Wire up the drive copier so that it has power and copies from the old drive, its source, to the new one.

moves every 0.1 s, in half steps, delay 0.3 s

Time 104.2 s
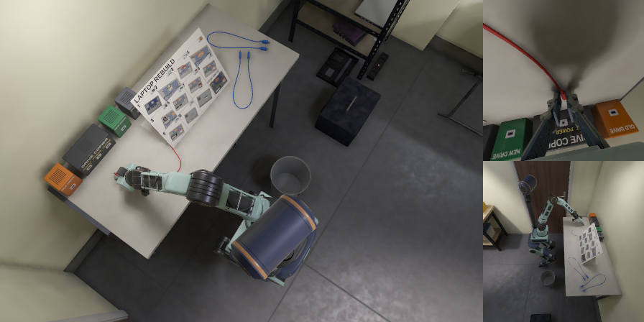C570 R368866369442576529455500411011e471757323

R498500500
R495484505
R488468512500502500500
R478462526500508498500
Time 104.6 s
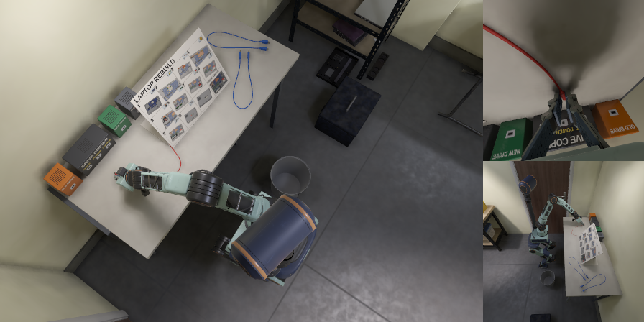C570 R368866369442576529455500411010e471757323

R469468540502514498500
R466474539502516502500
R470474534503514506500
R474486525501508504500
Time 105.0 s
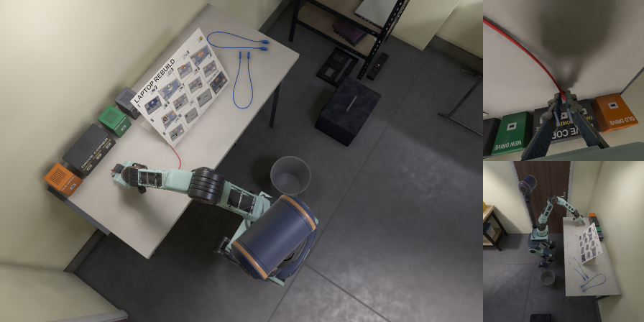C570 R366861372444577531452500412010e472756326

R477500518
R486506511
hold
R500500500500500502500
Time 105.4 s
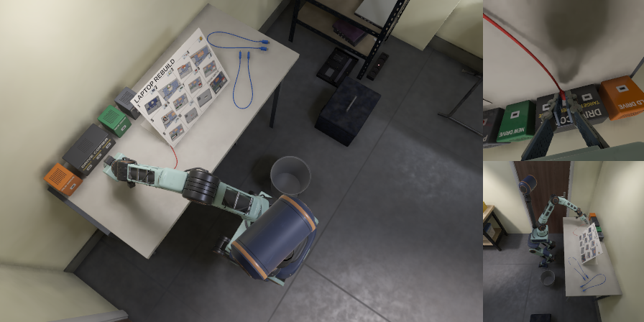C570 R359856379446576537444500417010e467759326

hold
hold
R493500505
R486502511500500498500
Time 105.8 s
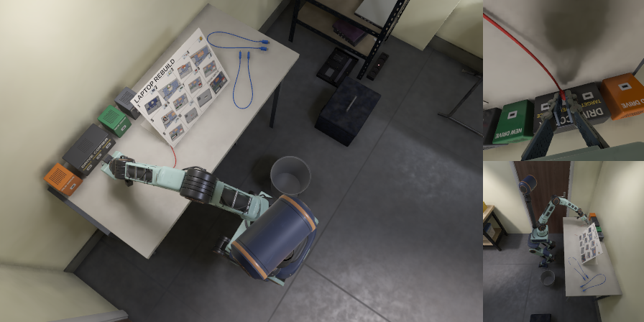C570 R357857380446576537444500417010e466760327

R486504511
R487504506
R491500506
R491500506
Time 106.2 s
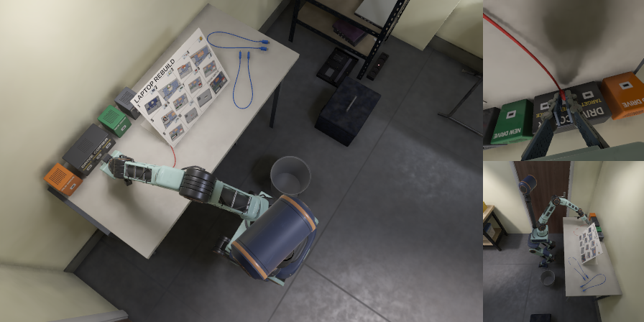C570 R356857382446576537444500417010e465761328

R491500506
R491500506
R489500506
R487498508
